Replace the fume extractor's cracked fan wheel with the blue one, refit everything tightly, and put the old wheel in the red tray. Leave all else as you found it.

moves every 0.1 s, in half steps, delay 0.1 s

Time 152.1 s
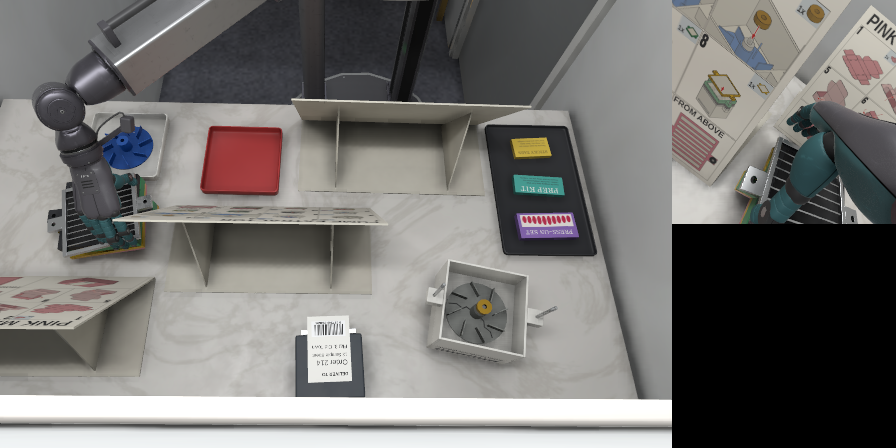C567 R408700341513599508510507401093t515483618i522608616m504610620r487610617l472604597e413647381

Rt499502501
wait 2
Ri500499501r500499500
Rt500502501i501498502m501498501r500483504l500495503
Rt500503502i502496503m502497502r500455499l502470509
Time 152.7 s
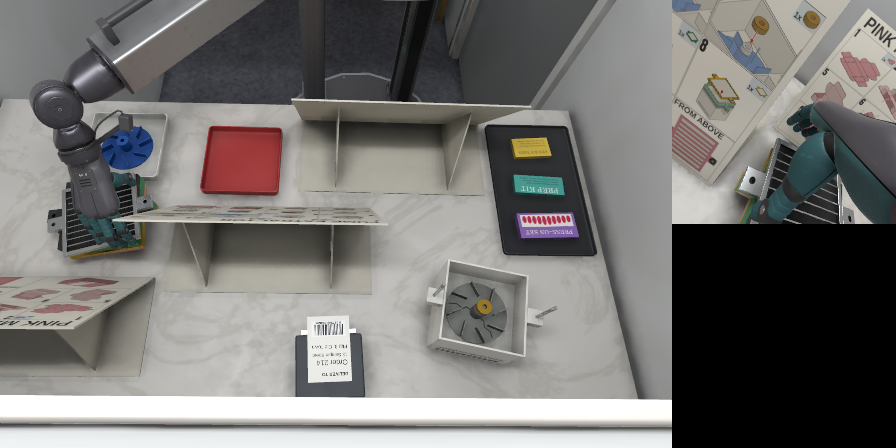C567 R408699341513599508510507401093t515485619i522608616m504610620r487610617l471607595e413646381

Rt500504502m502496502r502432477l506441499
Ri501497502m502496502r504441463l509436479
Rt500502501r503465467l508456472
Rl505480474
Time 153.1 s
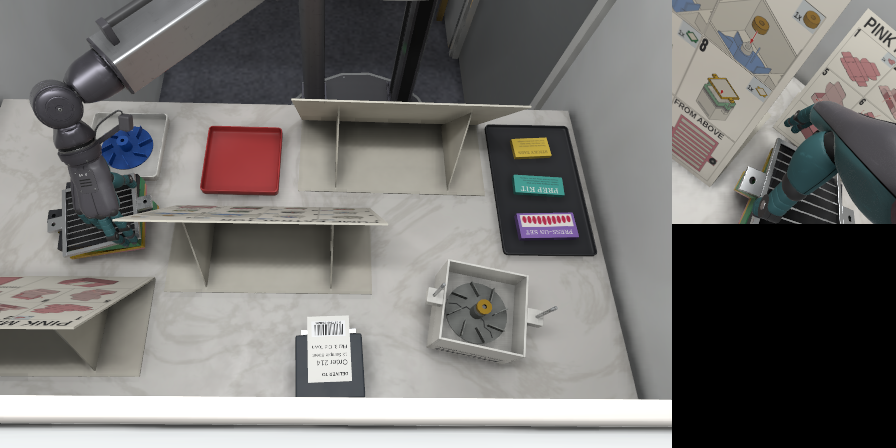C567 R408699341513599508510507401093t515489621i524605619m506606622r489545602l476552598e413646381

Rr501498495
R502494498t500503500i500498501m500498500r501498493l502498493
R502468498t500507500i500495502m500495500
R502438500t500510500i500493502m500492500r500498495
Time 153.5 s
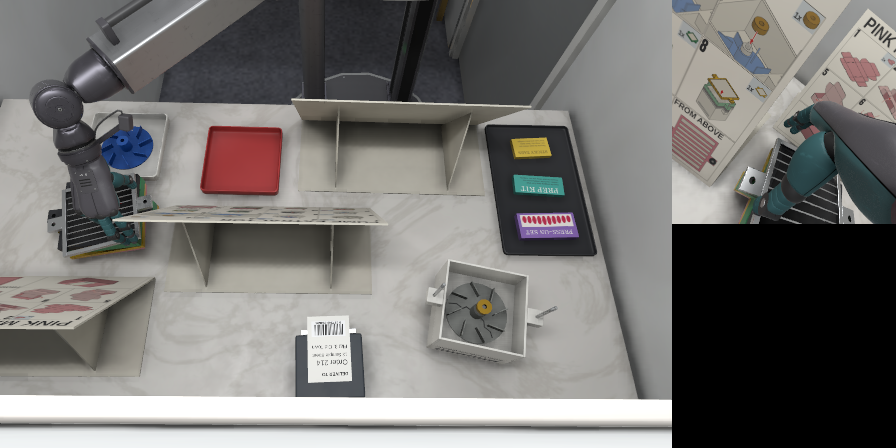C567 R408699341513599508510507401093t515490622i524603619m506605623r491533583l481533572e413646381

R506414500t500511500i500491503m500490500
R510402500t500511500i500490502m500489500
R518400501500502500500t500511500i500491502m500489500
R528398501t500511500i500491501m500488500
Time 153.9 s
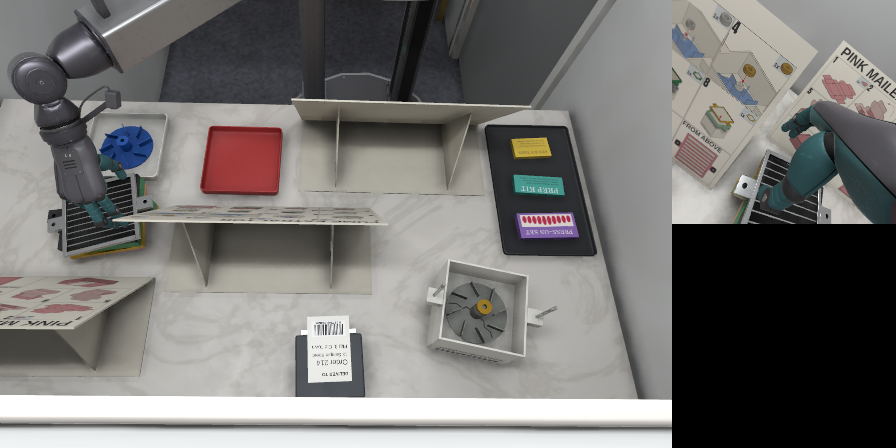C567 R409682341513599508510507401076t515502622i524594622m506594623r491532579l482533571e414631382

R544406503500504500500t500508500i500491501m500488500
R558416506500506500500t500506500i500489500m500488500
R576432506500506500500t500505500i500490500m500495500
R590450509498508500500t500505500m500496500
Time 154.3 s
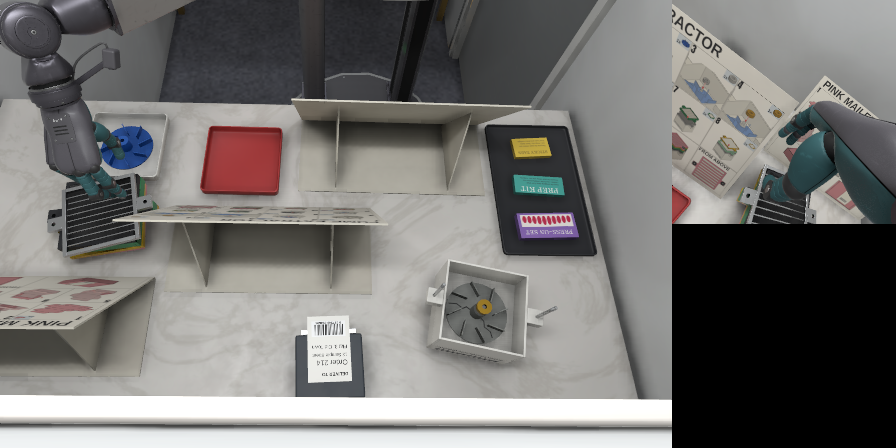C567 R418661342512599507507507400052t515513622i524582623m506579623r491531579l482533571e423613384

R598472509498510502500t500505500i500499500m500498500
R600488509500510502500t500499500i500499500
R604502509500510500500t499500500
R604512511500510500500t500501500
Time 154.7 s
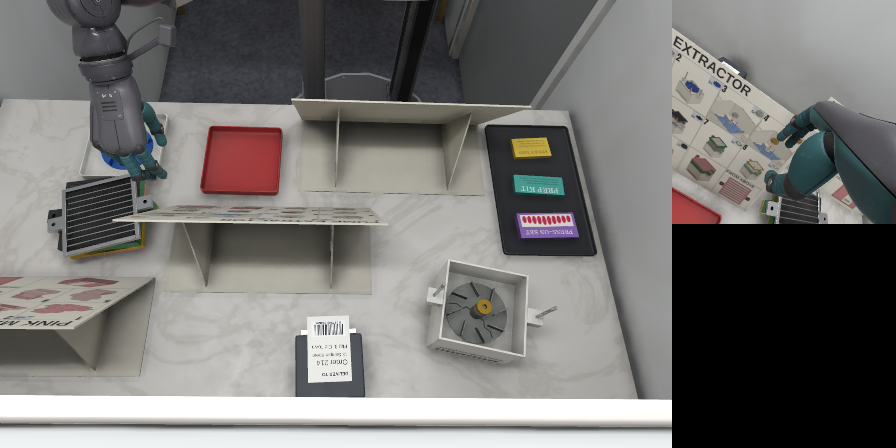C567 R438654344511599505500505400042t515518622i524576623m506575623r491531579l482533571e444607388

R602522511500508502500t500508499i500494500m500495499r500499498l501499499
R598528509500508502500t500502500i500499500m500500499r500500499l501500500
R598534509500510502500m500501500
R592534509500508500500t500498500
